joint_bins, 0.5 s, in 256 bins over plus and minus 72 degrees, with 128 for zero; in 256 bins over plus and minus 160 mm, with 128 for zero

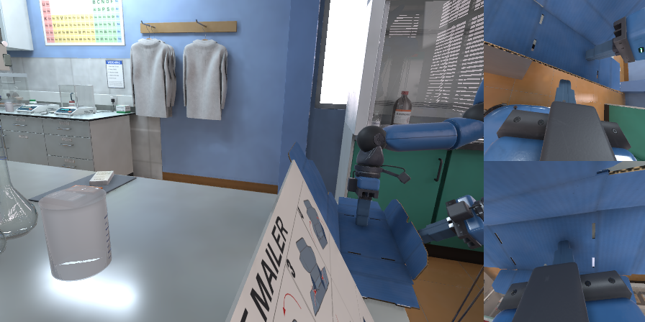R joints -20 9 78 11 -82 20, 461 -30 815, 1 21 -98, -2 -98 -21, 0. L joints -36 -31 104 -18 -27 58, 342 61 839, 67 -32 -67, -2 -91 42, 0. Torso joints 779. Base. Camera 609 737 1167, 24 -93 -26, -97 -25 3

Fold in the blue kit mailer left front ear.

128 128 128 128 128 128 0 142 126 133 155 121 93 0 128 128 128 128
